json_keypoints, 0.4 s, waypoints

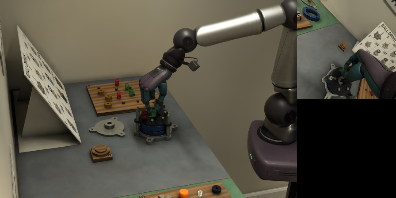R 503 157 99, 0 0 -100, 86 50 0, 5, tips 15 32 125, 16 58 126, 6 45 65, -10 42 58, -22 41 52. Base. Camera 454 1466 844, 4 -88 -48, -100 -6 3
{"arm": {"points": [502.5, 156.9, 218.5, 492.2, 150.3, 98.5, 513.5, 162.7, 98.5], "thumb": [15.1, 31.7, 124.6], "index": [15.7, 58.0, 126.0], "middle": [6.4, 44.6, 64.7], "ring": [-9.9, 41.7, 57.8], "little": [-21.9, 41.1, 52.2]}, "base": [0.0, 0.0, 0.000]}

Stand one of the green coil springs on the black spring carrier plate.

{"arm": {"points": [502.5, 157.1, 210.4, 494.2, 151.8, 90.4, 511.5, 161.9, 90.4], "thumb": [16.0, 39.7, 122.6], "index": [17.7, 49.9, 123.7], "middle": [6.3, 44.6, 64.6], "ring": [-10.1, 41.1, 58.4], "little": [-21.4, 40.7, 52.2]}}
